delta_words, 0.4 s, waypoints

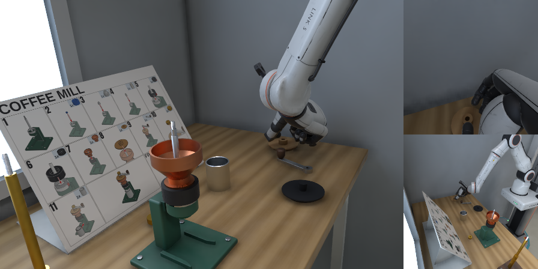R 214 350 884, -25 77 58, 92 0 39, 24, tips 23 35 154, 24 99 156, 9 62 106, -14 57 94, -31 56 85. Base. Camera 1168, -3 35 94, 100 8 0

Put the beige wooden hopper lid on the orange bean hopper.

R left 5 down 24 away 14 tipaway 1 close 1t500500500i500499500m500500500r500500500l500500500
